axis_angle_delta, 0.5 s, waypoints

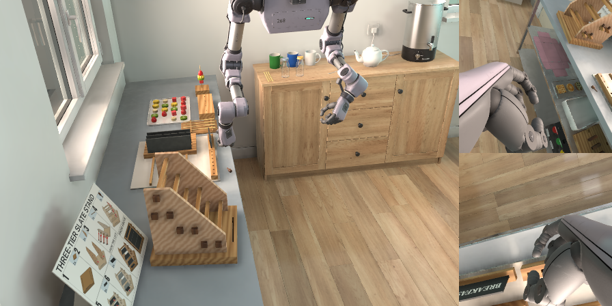R 117 -356 111, -71 -43 -56, 38 44 -81, 11, tips 16 29 108, 22 64 110, 5 44 74, -11 40 66, -27 38 59. L 167 101 195, -36 -75 -56, -91 13 40, 11, tips 15 -28 108, 22 -65 109, 5 -44 74, -11 -40 66, -27 -38 59. Base. Camera 1939 -430 1083, -87 5 -50, 9 99 -6

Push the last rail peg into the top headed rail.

right position: 6.2 2.6 -2.0; rotation: 0.80 -0.13 0.59 34.4; gripper: 1.1; thumb: 0.0 0.1 -0.1; index: 0.0 0.0 0.0; middle: 0.0 0.0 0.0; ring: 0.0 0.0 0.0; little: 0.0 0.0 0.0
left position: 0.0 0.0 0.0; rotation: 0.86 -0.33 -0.39 0.1; gripper: 1.0; thumb: 0.0 0.0 0.0; index: -0.1 0.1 0.0; middle: 0.0 0.0 0.0; ring: 0.0 0.0 -0.1; little: 0.0 0.0 -0.1
base: 0.0 0.0 0.0
